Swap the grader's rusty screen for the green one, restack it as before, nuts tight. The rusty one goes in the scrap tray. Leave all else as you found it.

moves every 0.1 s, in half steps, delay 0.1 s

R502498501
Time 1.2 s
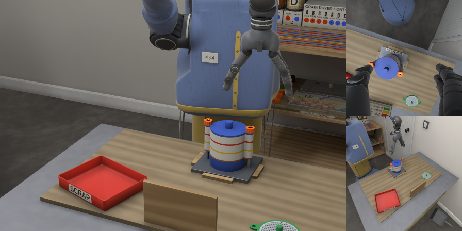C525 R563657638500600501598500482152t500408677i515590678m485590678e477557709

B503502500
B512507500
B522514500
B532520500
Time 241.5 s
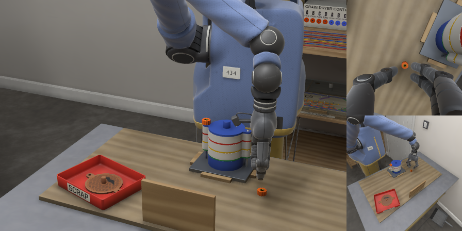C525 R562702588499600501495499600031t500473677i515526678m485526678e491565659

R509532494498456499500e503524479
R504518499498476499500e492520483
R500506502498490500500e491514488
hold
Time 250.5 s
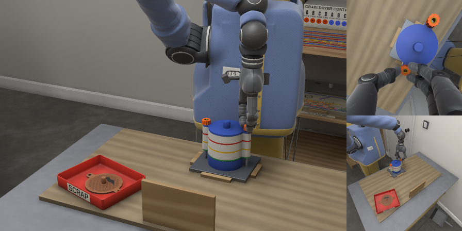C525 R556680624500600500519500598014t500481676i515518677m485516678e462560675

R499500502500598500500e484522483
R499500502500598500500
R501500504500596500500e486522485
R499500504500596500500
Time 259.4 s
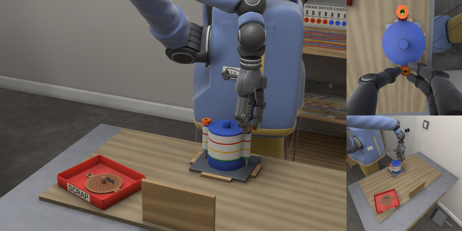C525 R555681624501600500566500575014t500482676i515518678m485517677e459564671

R501496506500586500500e500500500
R500496508502588500500m500494498
R501496506502592500500i500486495m500497499e491518488
R501496504500594500500
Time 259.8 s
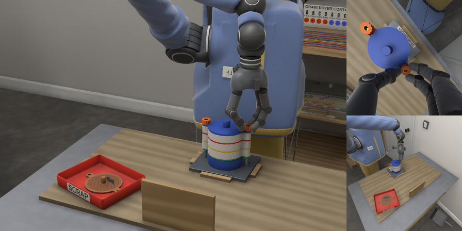C525 R555681624500600500597500526013t500482676i515520678m485514676e458565671

R503496505500594500500e493518487
R505496505500594500500
R505496503500592500500e492518485
R507496502500594500500
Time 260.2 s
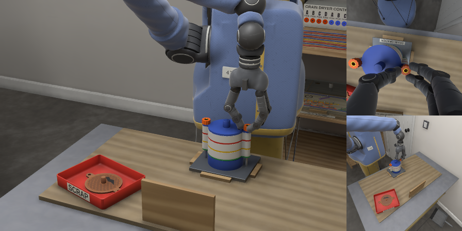C525 R554681625500600500590500456013t500482676i515520678m485514676e456568668

R507496502500592500500e492520485
R508496500500590498500
R506496501500562498500e494512493
R506496499500524500500
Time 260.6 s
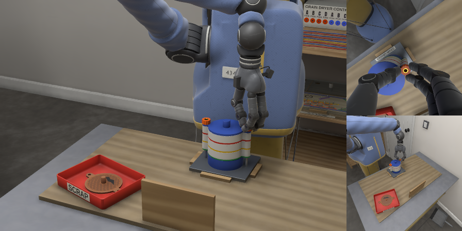C525 R554681625500600500540500408013t500482676i515520678m485514676e455573665

hold
hold
Rt500513495i500488496m500498500
R504496501500496500500t500505498i500495498m500499500
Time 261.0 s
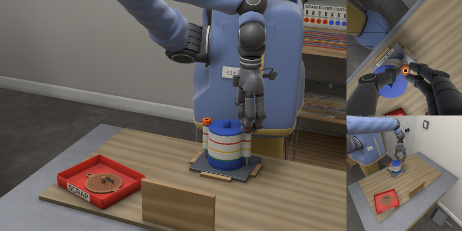C525 R555681625500600500530501405013t500482676i515520678m485514676e455572665

R504494501500492500500t500499500i500501500m500501500
R504494501500488500500t500498500i500502500m500502500
R504492501500476500500t500497500i500503500m500504500
R504490501500462500500t500497500i500504500m500505500
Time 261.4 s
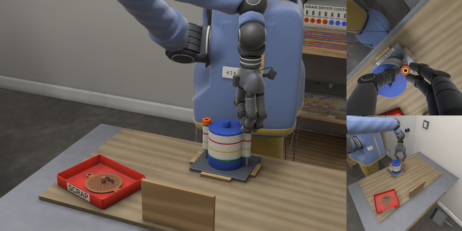C525 R555681625500600501539501408018t500479677i515522679m485516677e456572665

R502494501500438500500t500493499i500506499m500509500e500490510
R500498502500416500500t500494500i500503500m500510501
R500498500498408500500t500496500m500507501e503486514
R502498500498406500500m500503501
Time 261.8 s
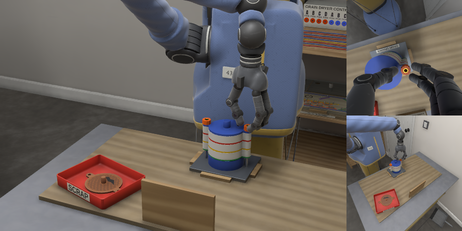C525 R555680625500600500583500444031t500473677i515527678m485525677e456569668

R502498500500406502500e507484511
R502498500500406502500
R502496500500406500500e505484513
R502498500500406500500
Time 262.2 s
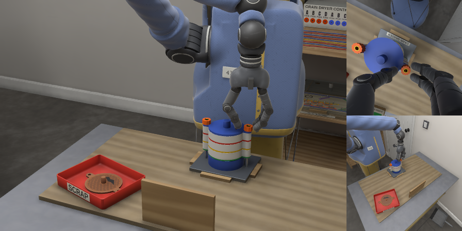C525 R555680624500600500599500513031t500473677i515526678m485526678e458565671

R502498500500408500500e509484512
R504498499500406502500
R504496501500404502500e512482514
R504498501500406500500
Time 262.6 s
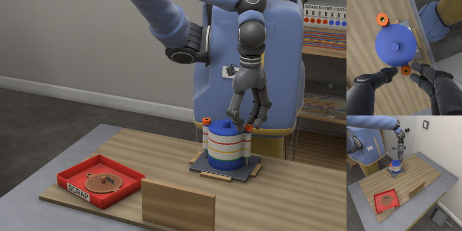C525 R555680624500600501572500569031t500473677i515526678m485526678e460562673

R504498501500408500500e510484514
R504498501500406500500
R506496501498406500500e513482513
R504498501498404500500
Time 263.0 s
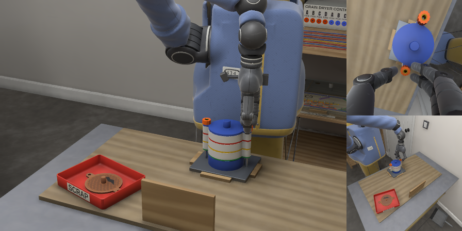C525 R555680624500600500501500600031t500473677i515526678m485526678e464557677

R503498503500402500500e514482515
R503498503500402502500
R505496503500402500500e516480517
R505498503500402500500
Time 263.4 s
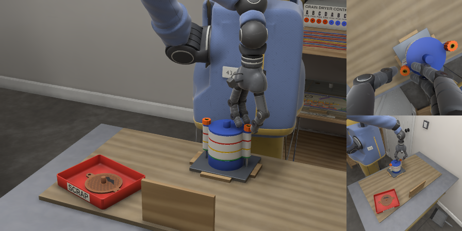C525 R556680624500600500439500579031t500473677i515526678m485526678e467553680

R503498503500402500500
R503498503500402500500e517482519
R503498503500402500500
R503498505498402500500
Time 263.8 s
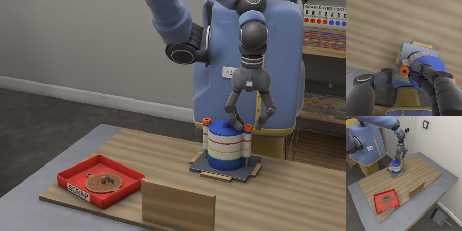C525 R556680624500600501400500507031t500473677i515526678m485526678e472547685

R503498503500402500500e519482518
R501496504500402500500
R501498504500400500500
R501498504500400500500e523482519
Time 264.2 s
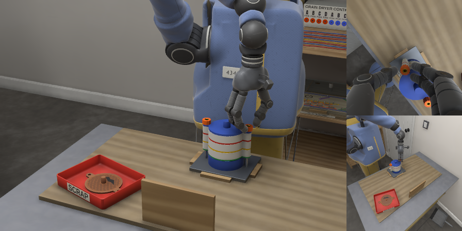C525 R556680625500600500417500444031t500473677i515526678m485526678e475544689

R500498502500402502500
R500498502499406502500
R500500502500430500500e498502500
R500504502500460500500e479518482
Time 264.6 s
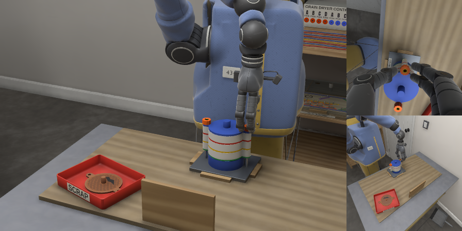C525 R555680625499600500474500403031t500473677i515526678m485526678e481540693

R500504502500484500500
hold
hold
hold
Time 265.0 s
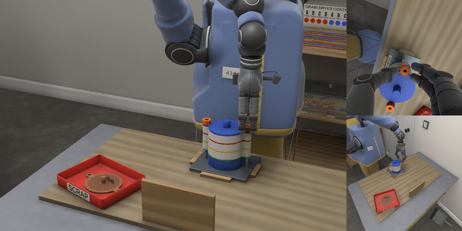C525 R555681625500600500486500401031t500473677i515526678m485526678e478542691

hold
Rt500505500i500494500m500495500
R502498501500502500500
R503498503500504500500t500505500i500494500m500495500
R503498503500506500500t500505500i500494500m500495500
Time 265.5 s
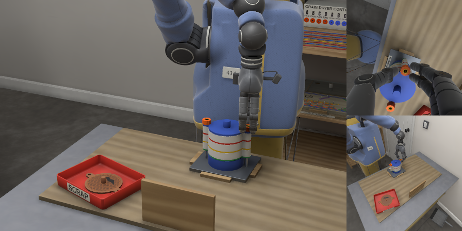C525 R555681625500600500484500401023t500477677i515522678m485522678e478542691

R502498501500510500500t500505500i500494500m500495500
R502498501500518500500t500505500i500499499m500495500
R502498501500538500500t500501500i500497499m500499500
R502498501500558500500t500506497i500493497m500496498
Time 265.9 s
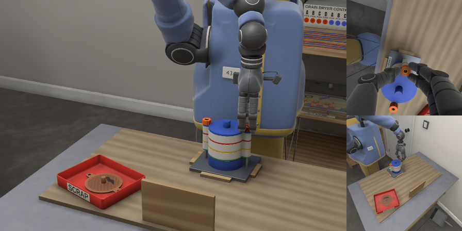C525 R555681625500600500476500403017t500480677i515519679m485519678e477543691

R504498501500576500500t500511495i500488496m500492496
R504498501500590500500t500515494i500486495m500489496e482518478
R504498499500596500500
R504496499500598500500t500514494m500491497
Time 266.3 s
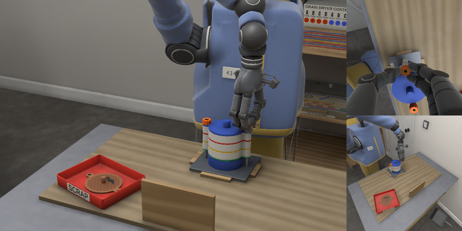C525 R556681625500600500429500430014t500481676i515518678m485517677e473546687

R502496500500598500500m500492497e481520480
R502498500500598500500
R502496500498600500500
R500496498498598500500e483520481
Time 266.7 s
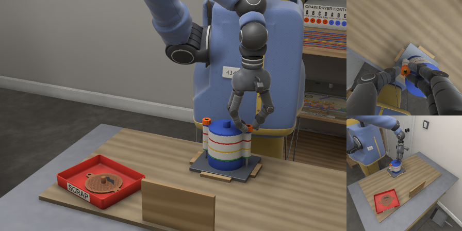C525 R556681625500600501400500498014t500481676i515518678m485516677e469551682

R500496498500596500500
R500496500500596500500e486522483
R500496500500598500500
R500496500500598500500e484520483
